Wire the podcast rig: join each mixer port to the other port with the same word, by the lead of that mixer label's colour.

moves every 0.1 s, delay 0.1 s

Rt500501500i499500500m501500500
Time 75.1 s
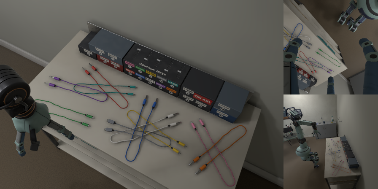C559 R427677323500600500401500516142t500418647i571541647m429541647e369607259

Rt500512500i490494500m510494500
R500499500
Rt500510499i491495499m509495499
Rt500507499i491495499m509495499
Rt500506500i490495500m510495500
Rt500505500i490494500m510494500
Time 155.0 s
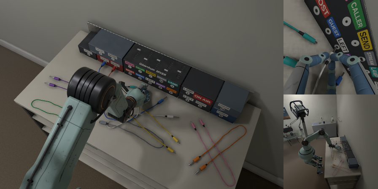C559 R505756412540553575589458483007t500487646i506503644m489510646e468641339

R500500500
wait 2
R502500501i499500500
R503500502
R504501504
R504501505500501500500
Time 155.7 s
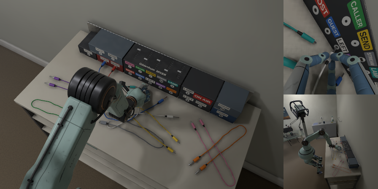C559 R505756412540553575589458483007t500487646i507504644m489510646e468642339

R503501506501502499500
R502502506502503499500
R502503504
R501503502
R501502501
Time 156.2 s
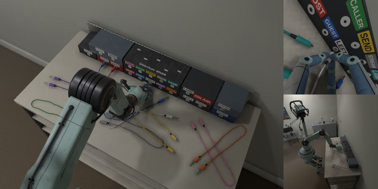C559 R507757415542552574588457480007t500487646i507504644m489510646e467644340

Rt500506497i498499498m506491496
Ri497498497m507491495
Rt500507497i496497497
Rt500505498i497498499m505493497
R501502500502500499500t500502499i499500500m502498499
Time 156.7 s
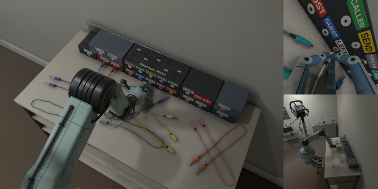C559 R507757415542551575588457479007t500487646i507504643m489510646e467644341

R501504500503499498500t500499500i501501500m499501500
R501505499504499498500t500497500i503502500m497501500
R501505499504499498500
Rt500499500m498500500
R500502500m501499500
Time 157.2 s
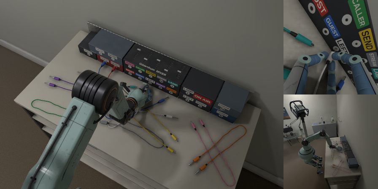C559 R507758415543545578587456478014t500484646i511506644m486511646e469648341

R500502500i499500500
Rt500505500i505503503m502496501
Rm502496501
Rt500505500m503496500
Rt500501499i498499499m502498498
Rt500504497i491495496m506496496
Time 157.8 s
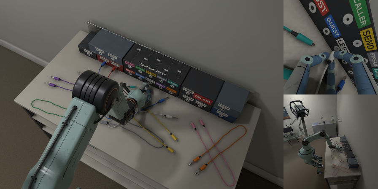C559 R507759415543545578587456478013t500488647i515508646m488508647e469648342

Rt500505497i489494495m508496495
Ri491495496
hold
Rt500506497i490495495m508497496
Rm509496496
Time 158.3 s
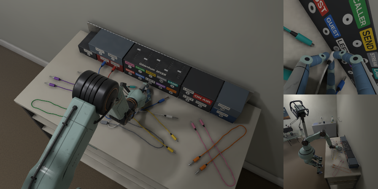C559 R507758415543545578587456478011t500488646i514507646m489508646e469648342

Rt500507497i488494494m510496495
R500500500t500515491i479488486m520490487
R500499500t500525483i468482473m531483474
R500498500t500529479i463479465m535480467
R500498501m534480468
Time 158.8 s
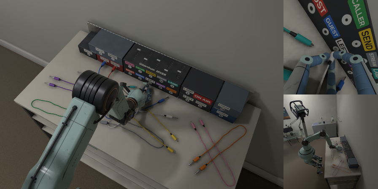C559 R507758415543545578587456478009t500490645i514507645m491508645e469648342

R501499502t501527481m533480469
R502500503t501527481i462481465
R504500506t501527481
R506500510
R507500513t501527481i463482467m533480470
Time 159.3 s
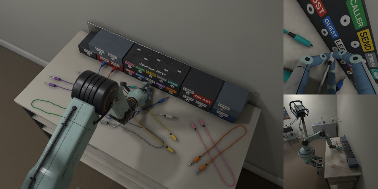C559 R507757415543545578587456478008t500490645i513506645m491508645e469648341

R509500516t500528480i465481470m533478468
R511501519
R511500519
R509499515
hold
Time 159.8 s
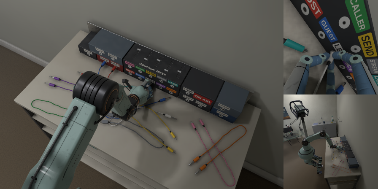C559 R510758420543545578587456478008t500489645i512506644m489506645e469649342

hold
R505499508
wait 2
R503500504
R501501501
R500501500
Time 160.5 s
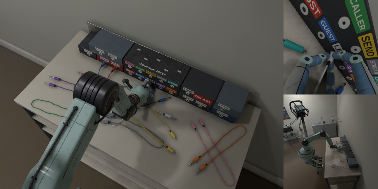C559 R510758420543545578587456478008t500489645i513506644m490506645e469650342

R500500500t500523485i472485479m528484478
R500500500t500508496i489494494m510493494
Rt500499500i501500500m499500500
Rt500497500i503501500m497501500
Rt500496500i504502500m497501500
hold
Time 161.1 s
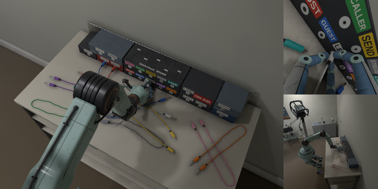C559 R510758419543545578587456478013t500487646i514507645m488508646e469650342

R500500500
Rt500497500i500501501m497501500
Rt500496500i500501501m497502500
Rt500496501m497502501
Ri501501501
Ri501501501
